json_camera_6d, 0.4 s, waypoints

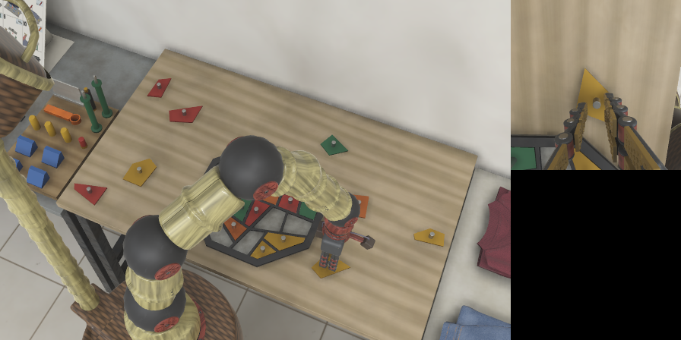R 199 235 1618, 1 53 85, -36 80 -49, 25. Base. Camera 1550, -1 -53 -85
{"arm": {"position": [0.199, 0.235, 1.618], "rotation": [0.934, 0.297, -0.196, -0.356, 0.796, -0.490], "gripper": 0.025}, "base": [0.000, 0.000, 0.000]}

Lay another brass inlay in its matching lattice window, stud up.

{"arm": {"position": [0.199, 0.246, 1.636], "rotation": [0.934, 0.298, -0.194, -0.356, 0.794, -0.492], "gripper": 0.000}, "base": [0.000, 0.000, 0.000]}
